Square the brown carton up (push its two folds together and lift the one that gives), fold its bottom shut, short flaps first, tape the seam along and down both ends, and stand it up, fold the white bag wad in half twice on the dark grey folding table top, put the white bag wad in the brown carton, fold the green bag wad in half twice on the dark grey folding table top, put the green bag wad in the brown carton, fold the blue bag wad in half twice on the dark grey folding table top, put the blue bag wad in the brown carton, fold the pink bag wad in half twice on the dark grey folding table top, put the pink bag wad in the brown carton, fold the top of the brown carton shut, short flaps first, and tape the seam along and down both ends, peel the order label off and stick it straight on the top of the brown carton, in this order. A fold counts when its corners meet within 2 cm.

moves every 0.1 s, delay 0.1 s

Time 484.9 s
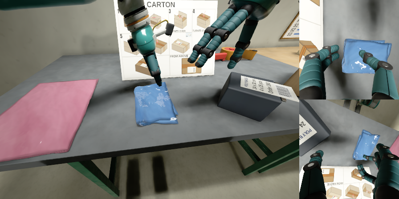C541 R541525313476597494414476456126t500425646i512574647m488574647e617461275 L507543331534594504511500401049t500534646i512467647m488467647e430492281 E493540

R524498502503489494500
R524498502503489494500
R524499502503488494500
R524498502503488495500
R523500502503488495500
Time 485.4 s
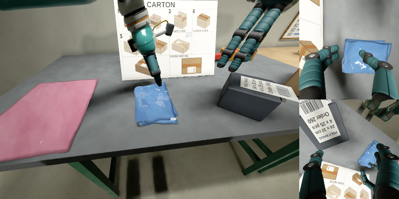C541 R553524314487599495422487438126t500425646i512574647m488574647e620458271 L507543331534594504511500401049t500534646i512467647m488467647e430492281 E493540

R522502502503489494500
R518504501502492495500
R515505501501495497500
R513507501501496498500
R512508501501496498500
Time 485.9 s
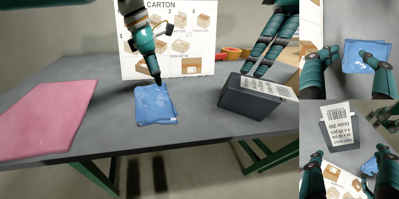C541 R565526315496600498434496425126t500425646i512574647m488574647e623456267 L507543331534594504511500401049t500534646i512467647m488467647e430492281 E493540

R511509501501496498500
R512509501501496498500
R512509501501496498500
R511509501501496499500
R506506501501498499500
